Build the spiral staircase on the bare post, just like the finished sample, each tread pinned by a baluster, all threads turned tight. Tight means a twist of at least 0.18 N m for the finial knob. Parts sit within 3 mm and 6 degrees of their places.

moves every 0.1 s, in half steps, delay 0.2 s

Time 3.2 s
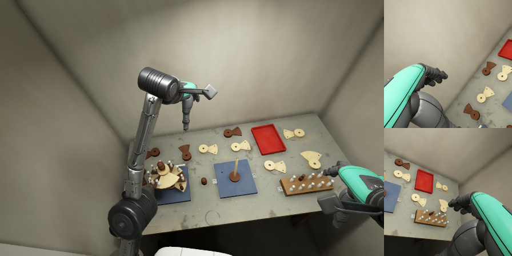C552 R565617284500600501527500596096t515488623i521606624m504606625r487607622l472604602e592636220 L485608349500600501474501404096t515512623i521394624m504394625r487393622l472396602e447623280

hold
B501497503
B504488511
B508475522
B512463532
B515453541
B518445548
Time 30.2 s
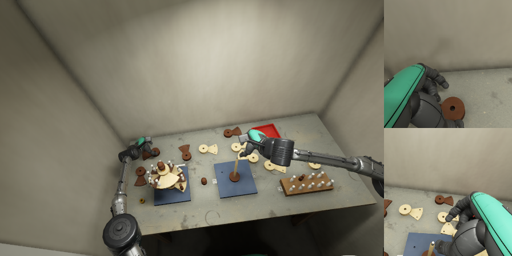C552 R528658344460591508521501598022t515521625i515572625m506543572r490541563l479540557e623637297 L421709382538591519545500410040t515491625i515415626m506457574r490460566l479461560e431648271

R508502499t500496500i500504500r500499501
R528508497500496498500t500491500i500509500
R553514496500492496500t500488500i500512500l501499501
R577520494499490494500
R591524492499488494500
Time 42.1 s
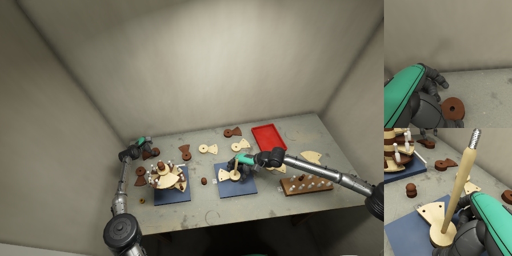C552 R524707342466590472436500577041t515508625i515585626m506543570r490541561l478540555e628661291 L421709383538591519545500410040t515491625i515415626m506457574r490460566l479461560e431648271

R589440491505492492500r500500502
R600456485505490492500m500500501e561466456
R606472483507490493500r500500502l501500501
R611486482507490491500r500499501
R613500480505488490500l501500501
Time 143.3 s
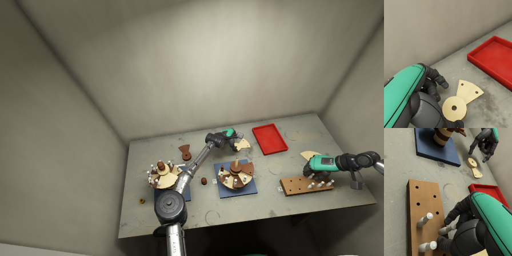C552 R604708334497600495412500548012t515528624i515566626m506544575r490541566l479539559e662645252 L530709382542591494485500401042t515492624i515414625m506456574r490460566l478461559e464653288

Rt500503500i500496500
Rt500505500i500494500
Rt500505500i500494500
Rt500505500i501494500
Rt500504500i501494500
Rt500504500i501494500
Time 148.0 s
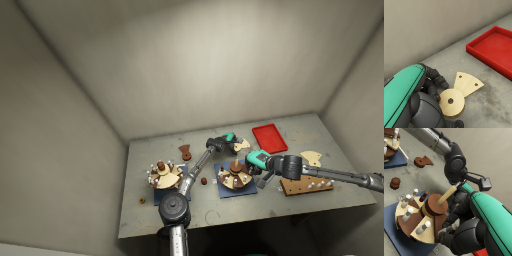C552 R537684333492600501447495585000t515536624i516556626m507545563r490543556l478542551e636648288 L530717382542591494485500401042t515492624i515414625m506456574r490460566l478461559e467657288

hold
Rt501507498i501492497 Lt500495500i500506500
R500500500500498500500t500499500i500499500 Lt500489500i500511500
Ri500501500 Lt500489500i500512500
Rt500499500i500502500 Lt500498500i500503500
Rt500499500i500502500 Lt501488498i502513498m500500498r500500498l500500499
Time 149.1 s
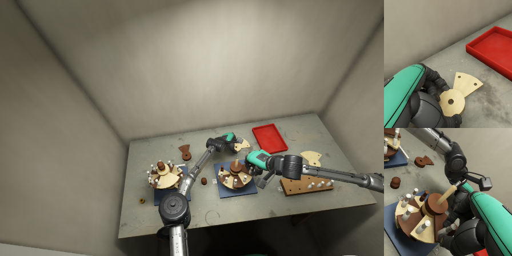C552 R537683333492600501447495585007t515531624i515561626m507545563r490543556l478541551e636648288 L530718382542591494485500401027t515482624i515425625m506456572r490460563l479461557e467657288

R527426495500496500500r500500504 L497422490500498500500t502471492i505529492m500500497r500500497l500500498e468454501
R553438490500490498500m500499504r500500502l500500502 L494404479t502474493i503526493m500500497l500500498e456442495
R580470484498484498500r500500502 L492398461500494500500t501477495i503523495m500500497r500499497l500500498
R594502484498480498500r500500502 L492402447500492500500t501478495i501522495m500500497l500499498
R598528484498480498500m500500502r500500502l501500502 L490404439500490500500t501479495i501521495m500500497l500499498
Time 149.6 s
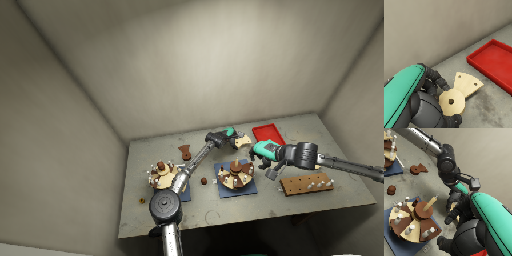C552 R542666332492600501445495583012t515528624i515567625m507543570r490541563l478540556e639640286 L530703380542591495486500401027t515482624i517425625m506456567r491460559l479461554e460648288

R594540484498482498500r500499501 L487408436498490500500t501480496m500499498r499499499
R590550484496482498500m499501502r500499501 L487408432498490500500t501481497i502520496m500499498r499499499l500499499e449440466
R586556485496482498500 L487410430498490500500t501480496
R584560485498482498500 L486412428498490500500r500499499l500499499
R584560487498484498500 L486418424498490500500r500499499
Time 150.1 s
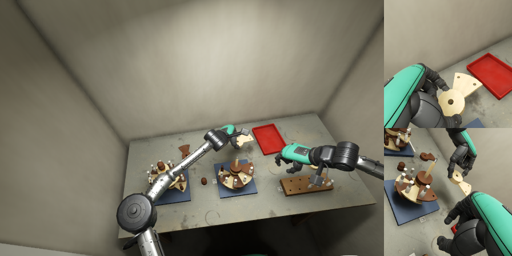C552 R567673328494600499431497573012t515528624i515566625m507543574r490541566l479540559e656642265 L527678364542591499496501400028t515483624i514425625m506455563r490459557l479459552e444632280

R582562487498484498500 L484436420498488502500
R580562486498484498500 L486458422498488502500t501479495i503521495r500499499e466472462
R572556488498484498500 L490486445498492500500t501478495i503522495e477484473
R562546488500486498500 L493508469498496500500
R545534493500492498500 L497516488t501477495i503523494
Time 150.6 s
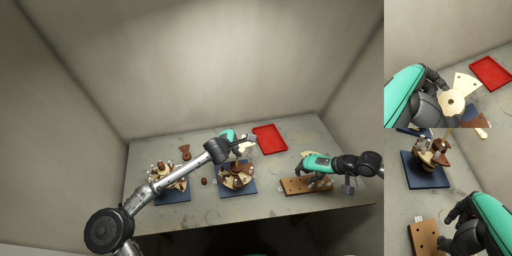C552 R589689325495600496421499562012t515528624i515566625m506543574r490540566l479540559e663641247 L523659344542591503507501400028t515483624i515425625m506455562r490458556l478458551e434622270

R528522497500494498500 L500510498
R514512500 L500506502
R508506499
hold
hold
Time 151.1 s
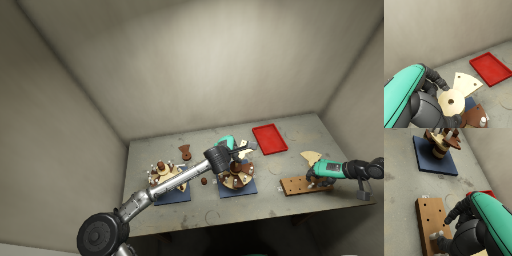C552 R600697323497600496417499555012t515528624i515566625m506543574r490540566l479540559e664639241 L523662340542591503509500400028t515483624i515425625m506455562r490457555l478458551e432622268

hold
R498516500 L500506500500506498500
R498530502 L500514502500512496500
R498538502498500500500 L498520504500512496500
R498538500 L500524502
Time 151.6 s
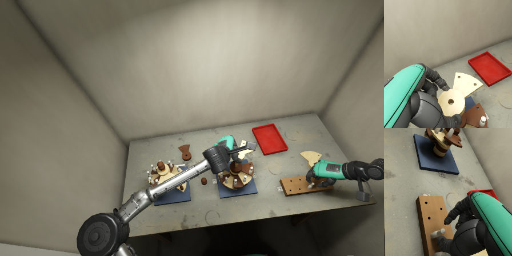C552 R600700323497600496417500555012t515528624i515566625m506543574r490540566l479540559e664640241 L523663340543590502506500400028t515483624i515425625m506455562r490457555l478458551e431622268

R498530500 L500526500
R500520500 L500526498
R500512498 L500530500
R500506498 L500536500
R500502500 L500548500e502512504
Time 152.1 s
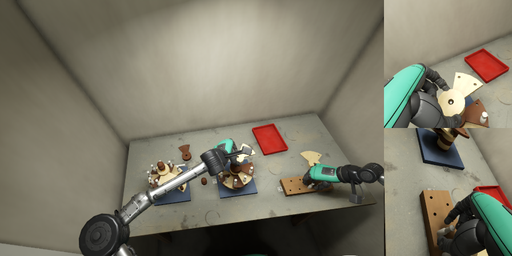C552 R600708323497600495417500555012t515528624i515566625m506543574r490540566l479540559e664641243 L523669340544590501502500400028t515483624i515425625m506455562r490457555l478458551e430626268

L500560500
L500554500
L500538500
L500522500
L500510500
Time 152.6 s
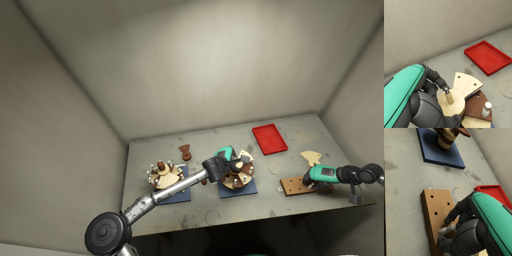C552 R600708323497600495417500555012t515528624i515566625m506543574r490540566l479540559e664641243 L523682340544590500502500400028t515483624i515425625m506455562r490457555l478458551e430631269

L500504500
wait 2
Rt500504500i500496500 Lt500488498i501512498
L500502500500498500500t500501500i500501500
Rt500504500i500496500 Li500499500
Rt500504500i500496500 Lt500501500i500498500
Ri500496500 Lt500501500i500498500
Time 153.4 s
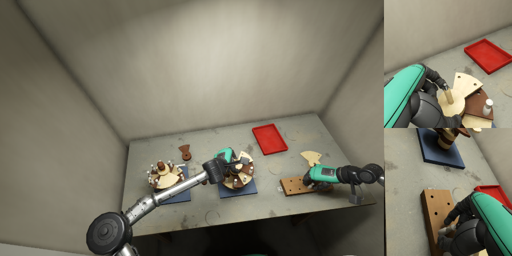C552 R600708323497600495417500555008t515531624i516564625m506543574r490540566l479540559e664641243 L523684340544590501502500400029t515484624i515425625m506455562r490457555l478458551e430632269

Rt500503500i500495500 Lt500502500i500498500
Rt500504500i500495500 Lt500508500i500492500m500501504r500501504l500501503
R500496500i500495500 L500494500t500507500m500502507
R500476500t500503499i500497499m500500499 L494476499500502500500t500505500m500502508r500502507l501502506
R500452500t501507498i501492497m500500497r500500498l500500499 L484460502500500500500t500501500m500501507r500501504l500501503
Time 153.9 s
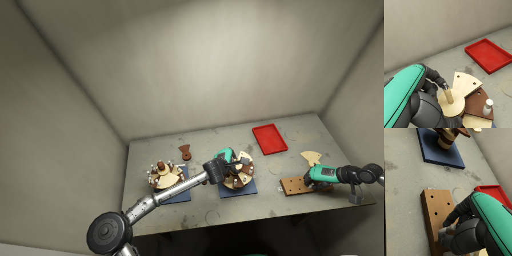C552 R600708323497600495417500555002t515535624i516559626m506544575r490540566l479540559e664641243 L523685340544590501503500400035t515487624i515420625m506455563r490458556l478459551e430632269

R496428502t501512496i502488495r500500497l500500497 L458468514500488502500m500500505
R487414505500502500500m501500497 L437490529500474504500m500499503r500500502l500500502e488490485
R464416512500508500500t501514495i502488495m501500497r500500497 L425518540499466506500m500499502e493498491
R437426521500512500500t502515495i502487495m500500497r500500497l501501498 L425538542497464506500r500500502e494508495
R416444529500516498500m500500497l501501498 L427546542497462506500r500500502l500500502e496516500
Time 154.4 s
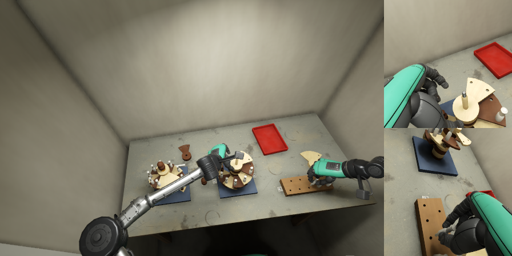C552 R599694323497600496417500556000t515536624i516556625m506544572r490540563l479540557e664640242 L515679343543590505511500401041t515492624i515415625m506457573r490459563l478460556e428630266

R404460534500520498500m500500497r500500497l501501498e475516582 L427548542499462506500e501512506
R400470534500522500500m500500497l500500498e469512587 L429546545499462506500r500500502l501500501
R400468534502522500500m500500497r500501497l500500498e458506592 L429542545499462506500
R400472534500520500500e450506593 L429546541497462506500
R400470534500520500500m500500497l500501498 L429546543498462504500
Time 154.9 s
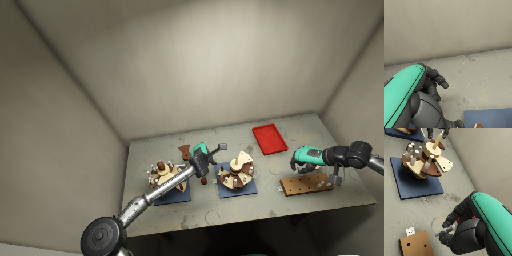C552 R577680331497600496426501568000t515536624i516557625m507544567r490540559l479541554e659643260 L495690355535592516544500410042t515492624i515415625m506456574r490459566l478460559e427633266

R400468534500522500500r499501498 L429544545498464504500
R402472532500522500500 L431546541495464506500
R408474530502518500500 L435540539497466506500
R421480526502516500500m500501499r500502499 L444536534498470504500
R448494517502512500500 L459526524498478502500
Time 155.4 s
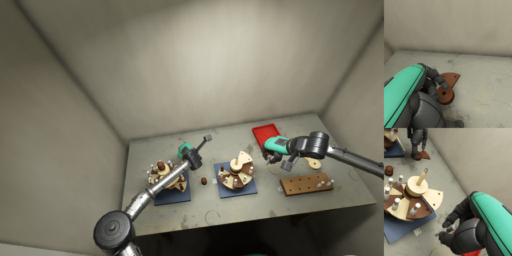C552 R553673338497600496439502579000t515536624i516557625m507544564r490542557l479541551e641643284 L477701366525594523569499428042t515492624i515415625m506456574r490459566l479460559e431638271

R473510507e480496514 L474516515500484502500
R492514501 L487506509
R500510500500500502500 L494504503500496502500
hold
L500500500
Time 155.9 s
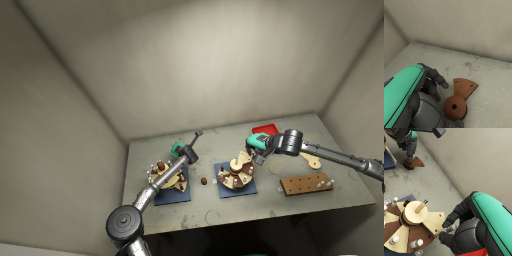C552 R538672343497600497448501585000t515536624i516557625m507545563r490543556l478542551e631642293 L465708373518595526583500444042t515492624i515415625m506456574r490459566l479460559e435641275

Le502492502
hold
hold
hold
R495490510502500500500
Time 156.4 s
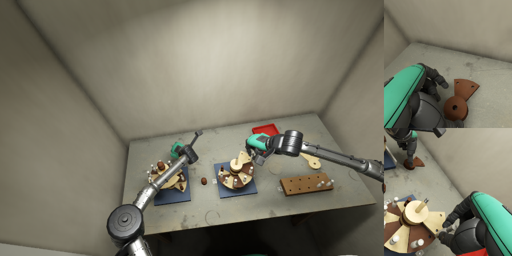C552 R539672343497600496448501585000t515536624i516557625m507545563r490543556l478542551e631642292 L465709373517595526583500445042t515492624i515415625m506456574r490459566l479460559e436640275

R490484517504500500500
R492494515504500500500
R497510506
R500514500
R500508500
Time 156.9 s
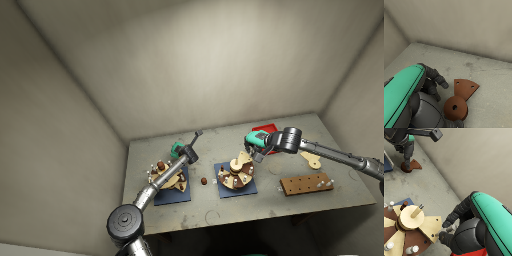C552 R537670346496600499448499585000t515536624i516557625m507545563r490543556l478542551e629642293 L465708373517595526583500445042t515492624i515415625m506456574r490459566l479460559e436640275

hold
hold
hold
R500508500
R500516500502500502500
R500520498
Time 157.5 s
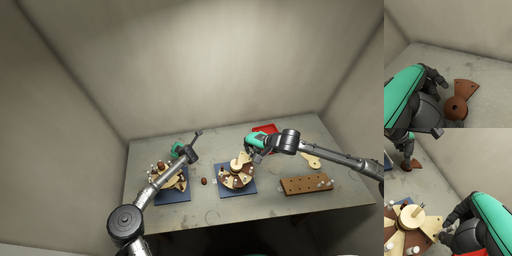C552 R537672346496600499448499585000t515536624i516557625m507545563r490543556l478542551e629643293 L465708373517595526583500445042t515492624i515415625m506456574r490459566l479460559e436640275

R503518494
R503510488
R504502482
R504500484
R503500490
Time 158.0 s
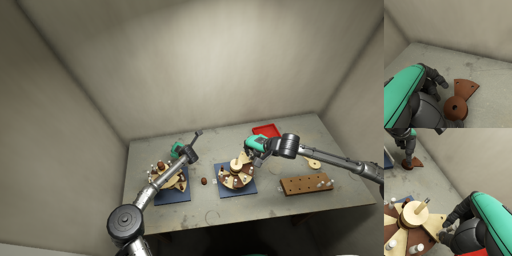C552 R537676345495600499448498585000t515536624i516557625m507545563r490543556l478542551e631645292 L465708373517595526583500445042t515492624i515415625m506456574r490459566l479460559e436640275

hold
hold
hold
R500506498498500500500 L500518500
R500514498 L500536500
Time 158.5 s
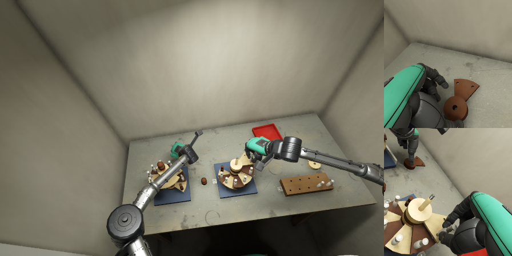C552 R538676343495600499448498585000t515536624i516557625m507545563r490543556l478542551e632645292 L465708373517595526583500445042t515492624i515415625m506456574r490459566l479460559e436640275

R500518500 L500540500
R500514502 L500532500
R500510500 L500520498
R502506500 L500510498
hold
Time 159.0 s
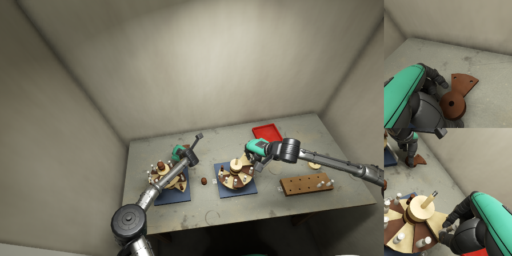C552 R538680343495600498448499585000t515536624i516557625m507545563r490543556l478542551e632646291 L465716373517595526583500445042t515492624i515415625m506456574r490459566l479460559e437644276

R500500500 L500500500
Rt503514495
hold
hold
Rt501507498i501493498 Lt500495500i500506500
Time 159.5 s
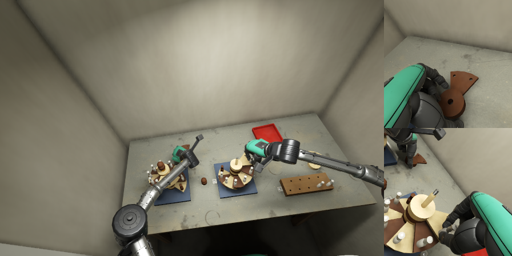C552 R538680343495600499448499585000t515536624i516557625m507545563r490543556l478542551e632646291 L465717373517595526583500445042t515492624i515415625m506456574r490459566l479460559e437645276

R500500500500498500500t499500500i500499500 Lt500489500i500512500
Rt499499500i500501500 Lt500489500i500512500
Rt500498500i500501500 Lt500498500i501503500
Rt500498500i500502500 Lt501488498i502512498m500500498r500500498l500500499
R500496498t500497500i500503500 Lt502475494i503525493m500500497r500500497l500500497
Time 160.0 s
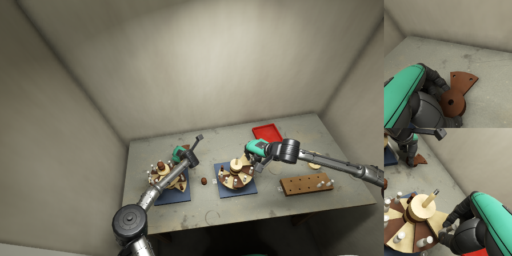C552 R538680343495600499447499585002t515535624i516558626m507545563r490543556l478542551e632646291 L465717373517595526583500445029t515484625i515424625m506456574r490459566l479460559e437645276

R500478498t500494500i499506500m500498503r500498504l500499502e498484502 Lt503466490i504533489m500500497
R500456500500502500500m500499503r500499503l500498505 L500496500t503468491m500500497r500500497
R500436500i499504500m500499508r500498507l500499504 L502474498t503466490i505534489m500500497r500500497l501499498
R506428501m500501505r500500504l500499502 L509452495500504500500t502468491i504533490m500500497l501499498
R532434499500496500500m500500503r500500504l500500502 L530432483500512500500t502471492i502530491m500500497r500500497l500499498e485464488
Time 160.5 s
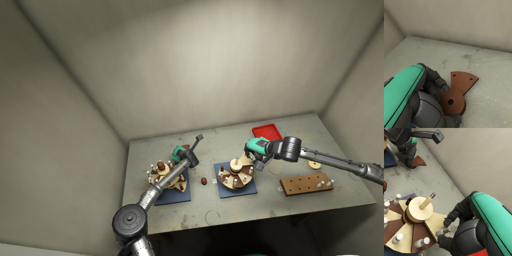C552 R538676343495600499447499585009t515529624i515564626m507544565r490542558l478540553e632644292 L465717373517595526583500445026t515482624i515425625m506456571r490459563l479460556e437644276

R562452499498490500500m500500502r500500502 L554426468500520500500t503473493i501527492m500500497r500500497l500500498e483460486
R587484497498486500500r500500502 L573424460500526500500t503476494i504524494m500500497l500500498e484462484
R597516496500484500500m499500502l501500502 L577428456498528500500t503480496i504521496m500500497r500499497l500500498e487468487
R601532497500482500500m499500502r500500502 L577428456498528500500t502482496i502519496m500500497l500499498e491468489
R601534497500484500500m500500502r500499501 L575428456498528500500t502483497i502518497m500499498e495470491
